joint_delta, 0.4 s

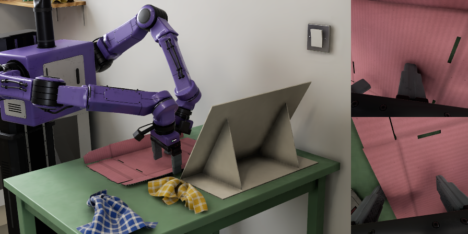R joints 94 15 74 63 -40 -88 -1, 579 -32 27, -11 23 -97, -93 32 19, 94. L joints 128 9 20 93 18 -51 -3, 504 87 15, -13 -41 -90, 30 85 -43, 0. Torso joints 663. Base. Camera 1570 -1428 685, -54 79 -28, 83 56 -3

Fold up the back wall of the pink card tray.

R479453522376629381486500 L484496498496496514494500 T499 B500500500
